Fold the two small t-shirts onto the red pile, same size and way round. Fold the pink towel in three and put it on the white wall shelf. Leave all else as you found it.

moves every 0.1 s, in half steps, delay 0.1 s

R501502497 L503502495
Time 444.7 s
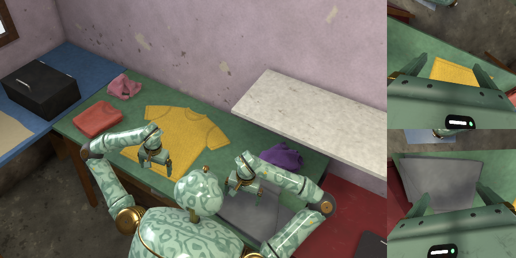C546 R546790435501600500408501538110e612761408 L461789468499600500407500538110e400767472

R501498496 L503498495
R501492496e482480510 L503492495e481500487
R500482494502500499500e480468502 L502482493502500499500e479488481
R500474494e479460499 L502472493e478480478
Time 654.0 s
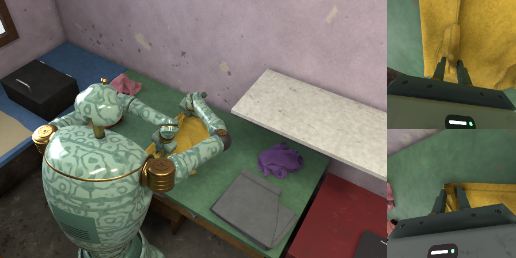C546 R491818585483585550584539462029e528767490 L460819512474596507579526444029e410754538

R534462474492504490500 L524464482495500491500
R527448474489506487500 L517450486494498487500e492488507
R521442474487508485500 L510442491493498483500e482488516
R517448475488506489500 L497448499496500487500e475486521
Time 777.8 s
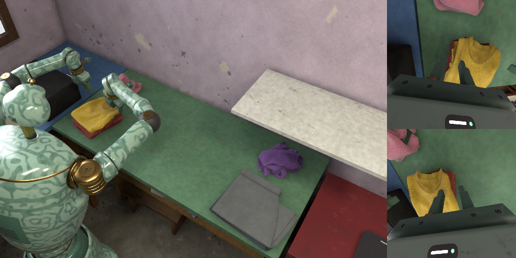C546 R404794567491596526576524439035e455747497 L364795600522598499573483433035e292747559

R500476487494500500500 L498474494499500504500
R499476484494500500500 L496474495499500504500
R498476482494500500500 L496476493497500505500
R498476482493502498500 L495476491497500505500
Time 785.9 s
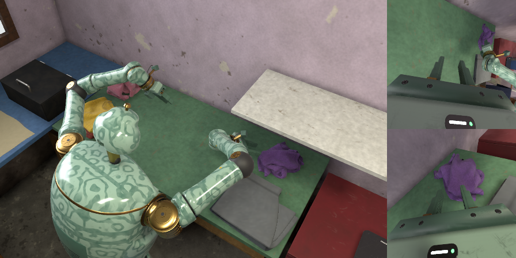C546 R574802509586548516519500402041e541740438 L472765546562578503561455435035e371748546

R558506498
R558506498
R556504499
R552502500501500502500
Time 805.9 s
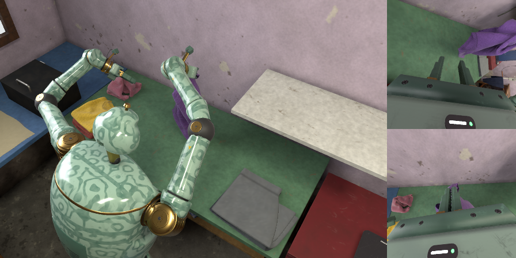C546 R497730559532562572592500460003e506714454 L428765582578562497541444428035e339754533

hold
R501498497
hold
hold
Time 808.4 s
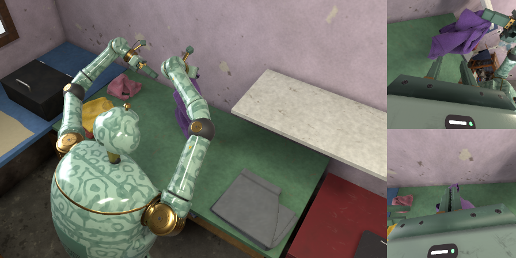C546 R497730559532562572592500460003e507714454 L458748570577548458492442419047e367750545

R499498498 L563462473503530489500
L555466476503526489500
L548472478501522491503
L535478484500518494500
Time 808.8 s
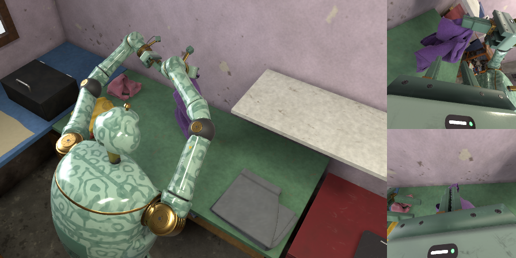C546 R497730559532562572592500460003e507714454 L472741565570542442470444423050e387745546

L526482489501512496500
L513490494501506497500
hold
hold
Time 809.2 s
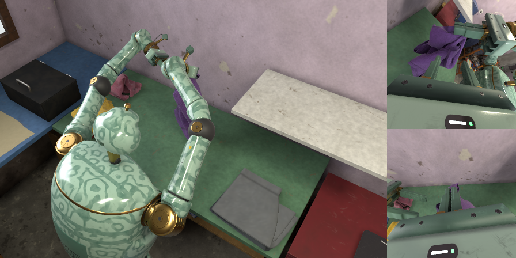C546 R497730559532562572592500460003e507714454 L477738563566540437462445426050e398740544

hold
hold
hold
hold
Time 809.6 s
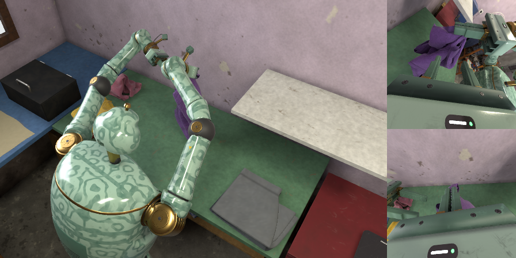C546 R497730559532562572592500460003e507714454 L476738563566540437462445425050e398740544

hold
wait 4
L506502492
L514504485500500500495
L522508476
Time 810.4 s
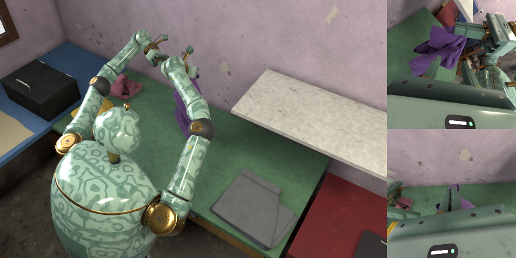C546 R497730559532562572592500460003e507714454 L477739562566540437462445425050e398741544

L528510470
L527512472
L524510476500500500497
L517506480
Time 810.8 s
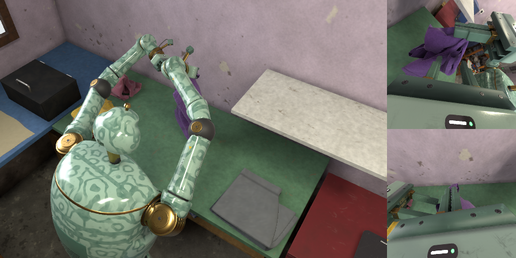C546 R497730559532562572592500460003e507714454 L483741557566540437462445425042e398744545

L512504486
hold
hold
hold
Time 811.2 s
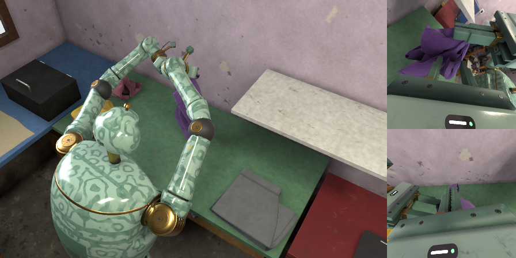C546 R497730559532562572592500460003e507714454 L486742554566540437462445425042e398746545

hold
hold
hold
hold
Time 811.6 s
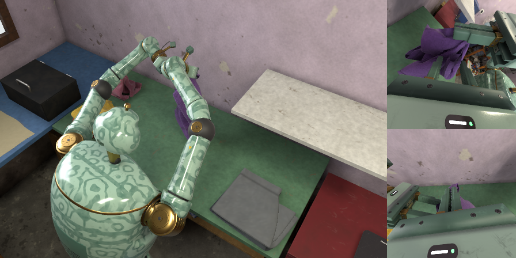C546 R497730559532562572592500460003e507714454 L486742555566540437462445425042e398746545

hold
hold
hold
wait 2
L499498498500500500475
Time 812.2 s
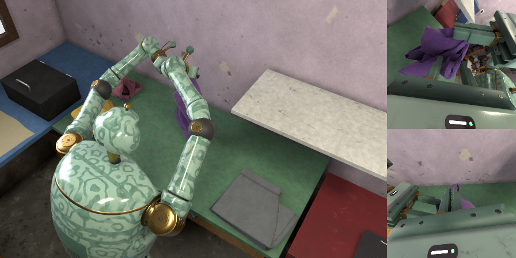C546 R497730559532562572592500460003e507714454 L486742555566540437462445425042e398746545

hold
hold
hold
hold
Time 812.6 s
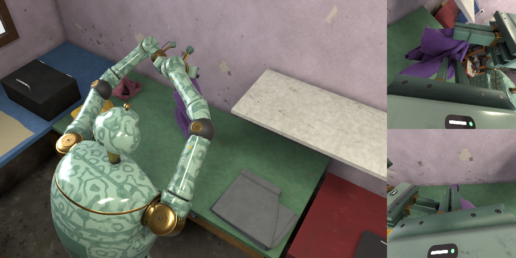C546 R497730559532562572592500460003e507714454 L486742555566540437462445425017e398746545

hold
hold
hold
hold
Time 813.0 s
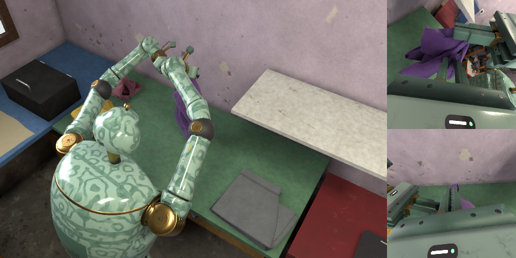C546 R497730559532562572592500460003e507714454 L486742555566540437462445425017e398746545

hold
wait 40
L499498498500500500492
L499498498500500500492
L499498498500500500495
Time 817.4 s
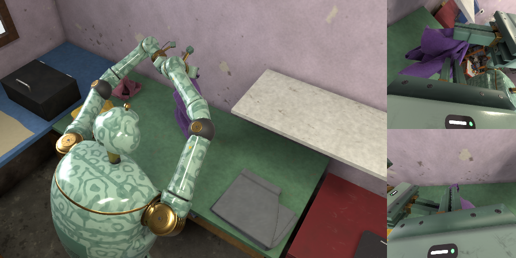C546 R497730559532562572592500460003e507714454 L486742555566540437462445425008e398746545

hold
hold
L499500498
hold
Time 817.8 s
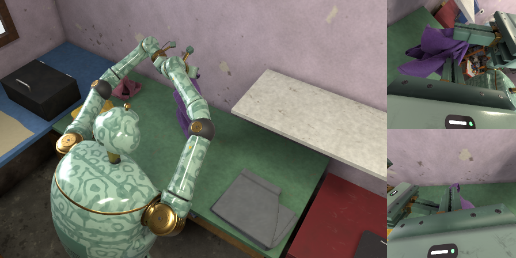C546 R497730559532562572592500460003e507714454 L486742555566540437462445425004e398746545

hold
hold
hold
hold
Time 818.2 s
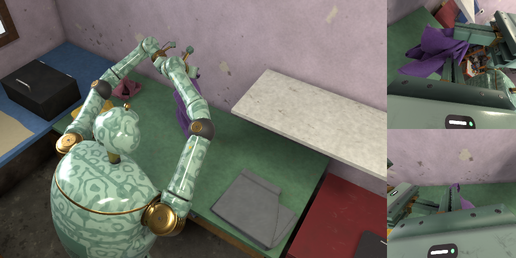C546 R497730559532562572592500460003e507714454 L486742554566540437462445425004e398746545

hold
hold
hold
hold
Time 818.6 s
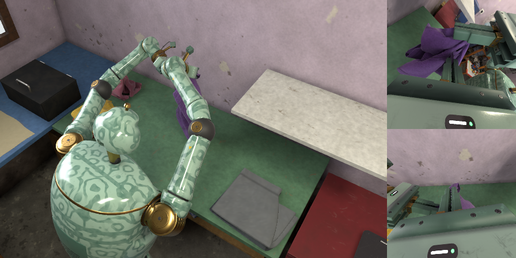C546 R497730559532562572592500460003e507714454 L486742554566540437462445425004e398746545

hold
hold
hold
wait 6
R499498498500500500530
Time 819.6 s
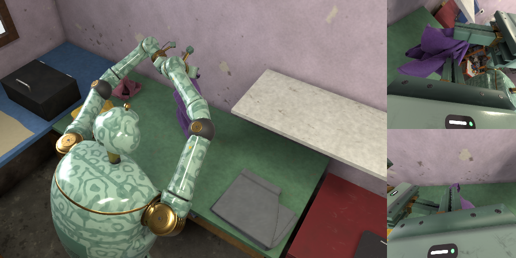C546 R497730559532562572592500460003e507714454 L486742554566540437462445425004e398746545

hold
hold
hold
R503494495500500500511 L494498502
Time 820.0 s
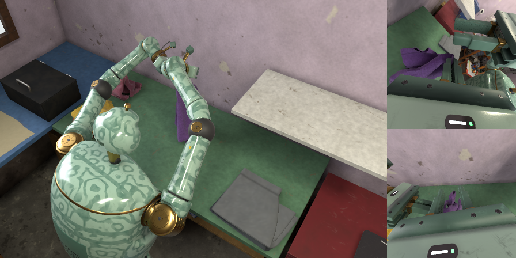C546 R497730559532562572592500460033e507714454 L486742555566540437462445425004e398746545

R507486489502500499500 L485496507
R515482476504498499500 L479494513
R522480457506494498500 L474490517
R525482441506492498505 L473484519
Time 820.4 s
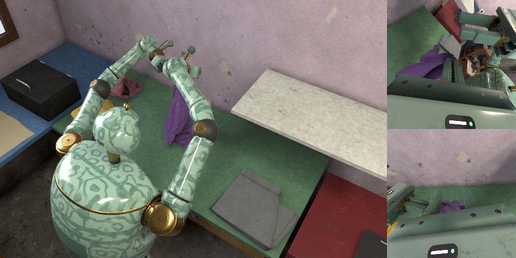C546 R500728555531560574592500461044e510713451 L482742557566540437462445426004e397745545

R521486434506492498500 L474480517
R514492439508492498500 L473478515504498499500
R507500449508488498500 L473476515508494498500
R503508457508486498500e548508453 L475476514510490497500
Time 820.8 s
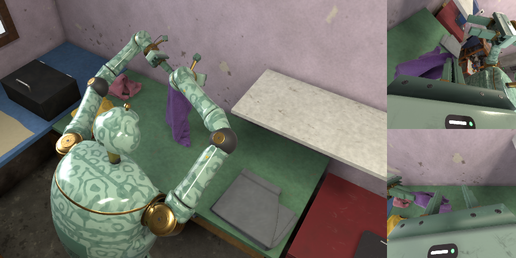C546 R504725542527555579594500467049e524710439 L476737561567541439463447424004e395742545

R502518460510484499500e547514455 L475474514511488496500
R498528461510484499500 L475470512513486496500
R498536463510484499500 L477468514515486495500
R498546467510484499500 L477468514516488497500
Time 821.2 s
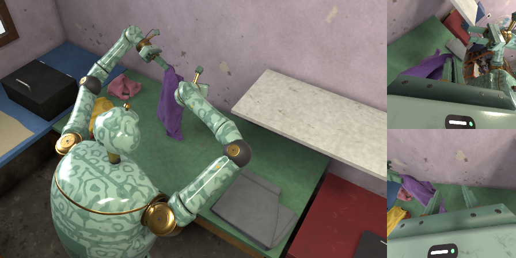C546 R504730534518548586598501478049e535714429 L471732565574544449469455416004e387740546

R498554467510484499500 L477464514514488498500
R496564468510484499500 L477462512513486496500
R493572471510484497500 L477458512513486496500
R492572475508484498500 L478460511514488498500
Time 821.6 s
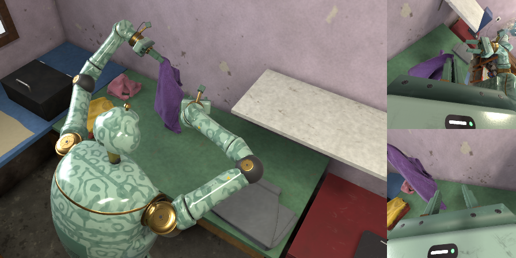C546 R504743527508540591600501491049e545724421 L466724568580547462477466409004e381737545

R494570481508486499500 L482462510512490498500
R493560485506488500500e518548486 L488468508510490497500
R494546489504492499500e511532490 L491476505508492498500
R496528493504496499500e508524493 L492484502
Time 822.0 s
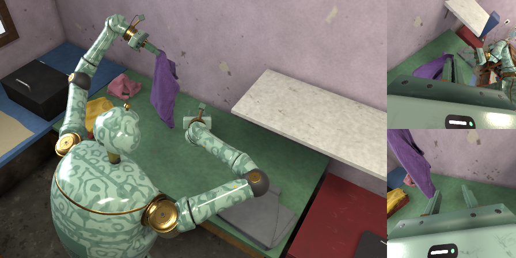C546 R503758523499535594600500501049e551737417 L463717570583549473484474405004e378733544

hold
hold
hold
hold
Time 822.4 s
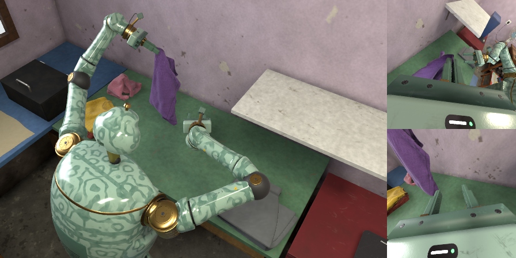C546 R503760523499534594600500502049e552740416 L462715571583549474485475405004e377732543

hold
hold
hold
hold
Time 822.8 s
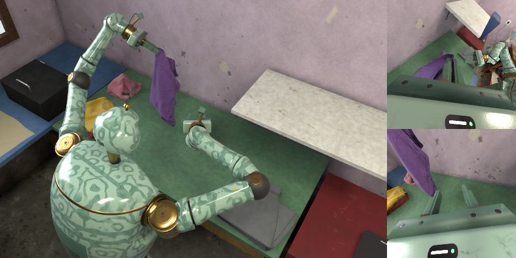C546 R503760523499534594600500502049e552740416 L462715571583549474485475405004e377732543

hold
hold
hold
hold
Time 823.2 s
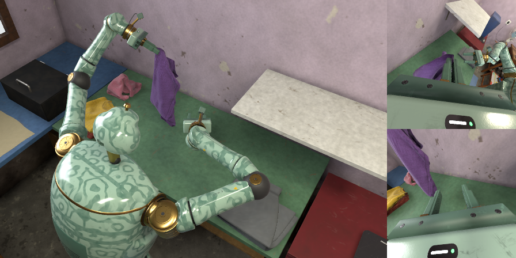C546 R503760523499534594600500502049e552740416 L462715571583549473485475405004e377732543

hold
hold
hold
hold
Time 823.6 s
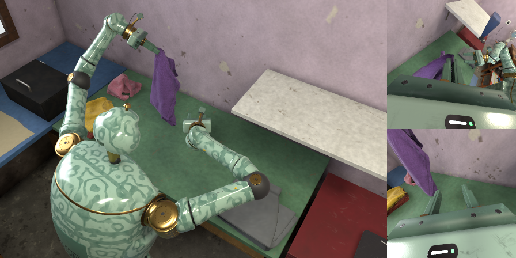C546 R503760523499534594600500502049e552740416 L462715571583549473485475405004e377732543

hold
hold
hold
hold
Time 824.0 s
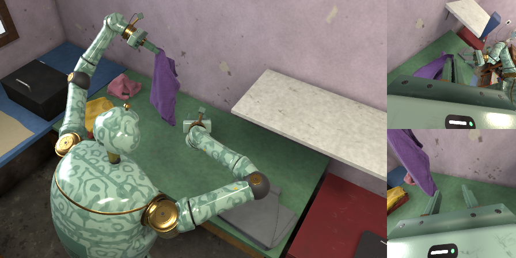C546 R503760523499534594600500502049e552740416 L462715571583549473485475405004e377732543

hold
hold
hold
hold
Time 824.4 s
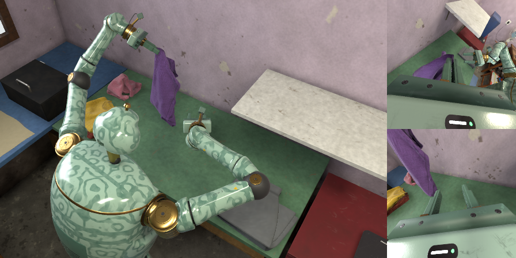C546 R503760523499534594600500502049e552740416 L462715571583549473485475405004e377732543

hold
hold
hold
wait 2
R492516502498496501500
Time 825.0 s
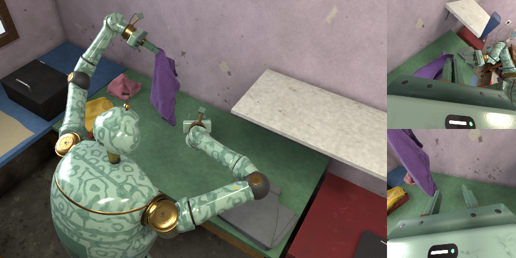C546 R503760523499534594600500502049e552740416 L462715571583549473485475405004e377732543

R484534509496490499500
R476552516493486498500
R468566519493482498500e494528527
R466572519494480500500e494532527
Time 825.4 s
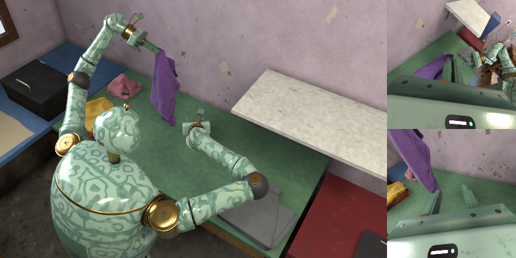C546 R500767525493537593600499508049e551744419 L462715571583549474485475405004e377732543

R468570519494480500500
R468572519491480499500
R466570517491480499500
R470564516493482498500e488520527
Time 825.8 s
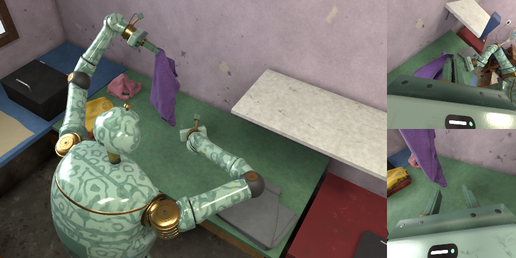C546 R492784530479542588597499523049e550751426 L463715571583549473485474405004e377733543

R475554514496484499500e487512525
R482542508496488499500e490510520
R487528504496492499500
R492512502
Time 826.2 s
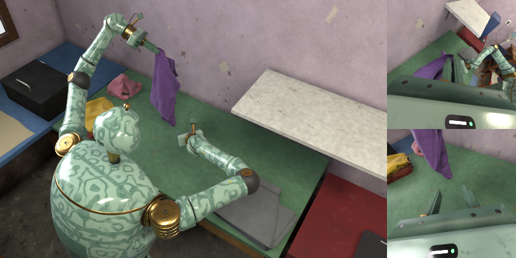C546 R487796533469546583594500535049e547755431 L462715571583549474485475405004e377732543

R498502501
hold
hold
hold
R495492504500498506500
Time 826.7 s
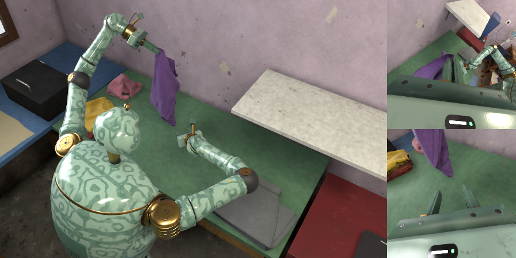C546 R486798534468547582593500536049e546755432 L462715571583549473485475405004e377732543

R489484510501496515497
R483480518501492523500
R477478526499490528500
R472478530499488530500
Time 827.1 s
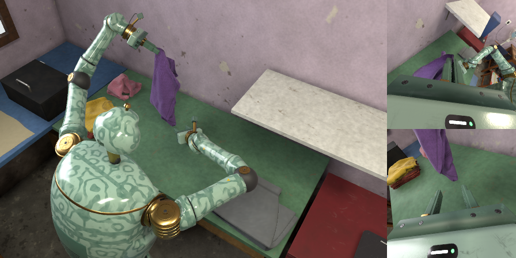C546 R483795537458543580591513540046e546755433 L462715571583549474485475405004e377732543

R471482533500488532496 L497498499
R469488535500490532500
R467490536501492529500
R466496538500494521500
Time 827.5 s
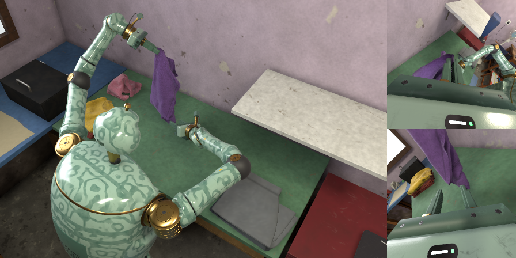C546 R476792545443532576581534547042e540748442 L462715571583549474485475405004e377732543

R466502538501496510500
R466508538
R469514535500500500500
R476512529
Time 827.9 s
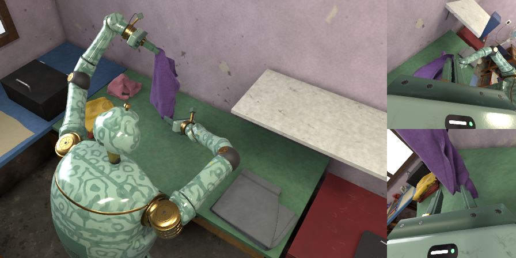C546 R469793553439527574577539550042e531748451 L462715571583549474485475405004e377732543

R483508520
R490504509
hold
hold
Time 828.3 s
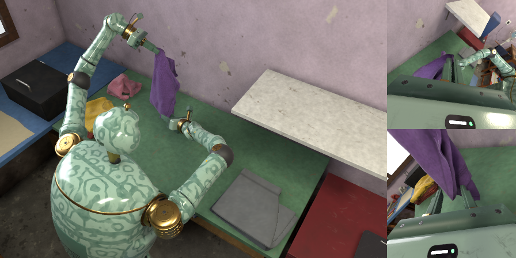C546 R465795557439527574577539550042e526750456 L462715571583549473485475405004e377732543

hold
hold
hold
hold
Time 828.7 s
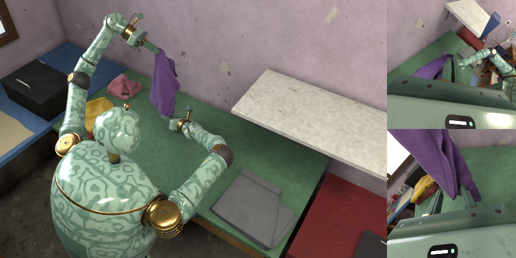C546 R465795557439527574577539550042e526750456 L462715571583549473485474405004e377732543

hold
hold
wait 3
R497498503500500500485
R496498506500500500460
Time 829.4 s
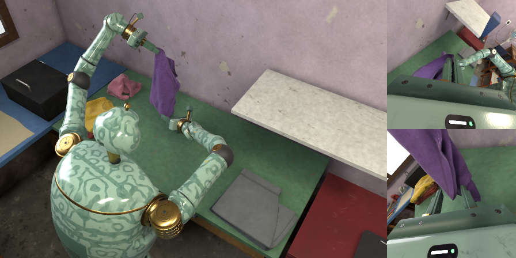C546 R465795557439527574578539550042e526750456 L462715571583549473485474405004e377732543

R497498503500500500490
R498498501500500500495
R499498498500500500479
hold
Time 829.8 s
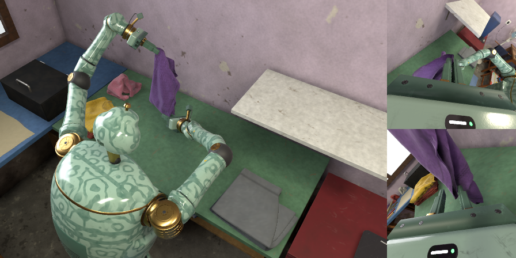C546 R465795558439527574577539549025e524750457 L462715571583549473485474405004e377732543

hold
hold
hold
hold
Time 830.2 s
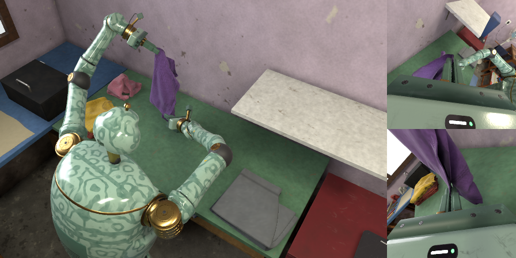C546 R465795558439527574577539549002e525750456 L462715571583549473485474405004e377732543

hold
hold
hold
hold
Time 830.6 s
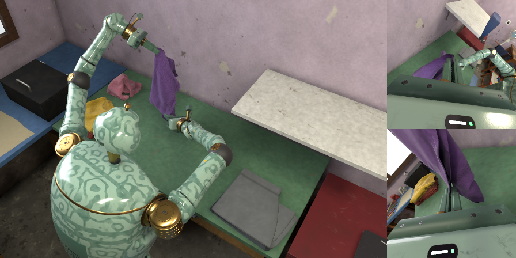C546 R465795558439527574578539549002e525750456 L462715571583549473485474405004e377732543

hold
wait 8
R506494498501506496500
R514488498503512489500
R519484494503516484500 L500498500
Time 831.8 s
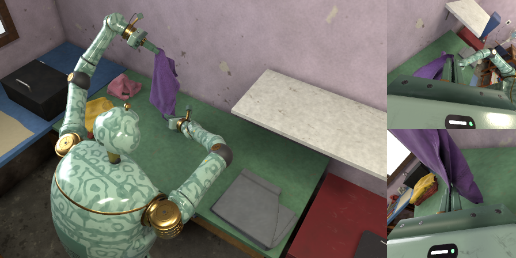C546 R465794558441528575579538548002e526750456 L462715571583549473485474405004e377732543

R526478489501520479500e539572464 L498498501
R534472489503522476500
R534468489503524476500 L496498499
R534466489503526478500 L496500501
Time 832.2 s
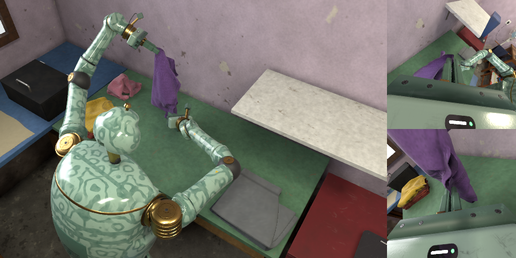C546 R471790556456534583590524537002e533762449 L462715571583549473485474405004e377732543

R534462489503524476500 L496500501502498499500
R533460485496518476500 L496500501503496501500
R532460483490512476500 L494500500503492503500
R534456481488508475500 L493500498504488505500
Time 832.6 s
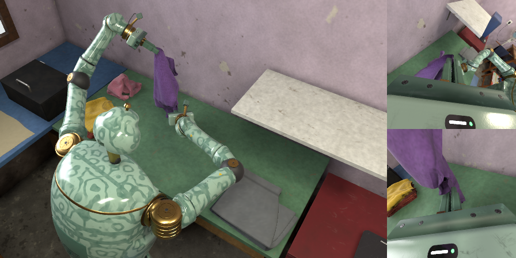C546 R479782554478540589597508521002e536759447 L462716571583549475486475404004e377733543

R533450479485506473500 L492502501504488505500
R534446476483506474500e492402488 L491502499502488506500
R534444476483504474500 L491502499502488506500
R534442474485504473500 L491502497504488505500
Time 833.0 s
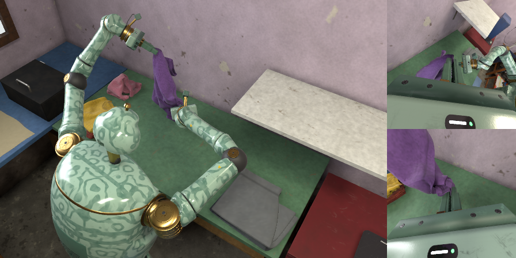C546 R487772549491552585598490516002e536740445 L460717572583553484496477403004e373733543

R532440475485506473500 L491502497504488505500
R532440477483506474500 L489502497504488505500
R531442477484504476500 L489502497502488506500
R526444477486498475500 L491502497502490506500
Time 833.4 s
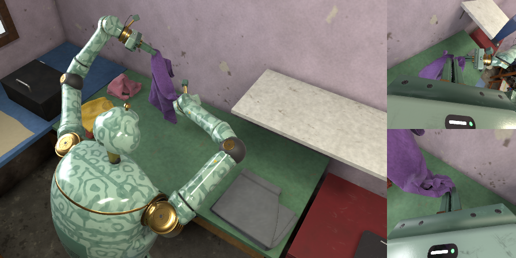C546 R494759544506562578595472515002e532723441 L458717571582557493505480402004e369733542

R525446479487494473500 L491502497504490505500
R525446479487488473500 L489502497504488505500
R523448480486484475500 L489502497504488505500
R523448480488484475500 L491502497502490506500
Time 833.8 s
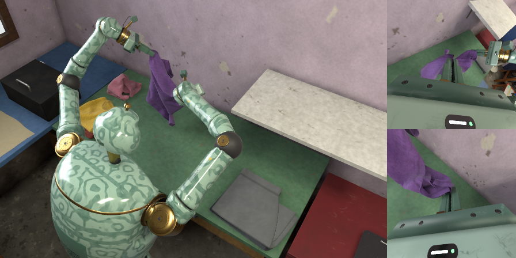C546 R500747539515568572587456524002e528713437 L456718571580560501515482403004e366733542

R521448481488484475500 L491502497502490506500
R521448481486484475500 L488502495504490505500
R519448479485482473500 L486502496504490505500
R519448479487482473500 L488502495502490506500
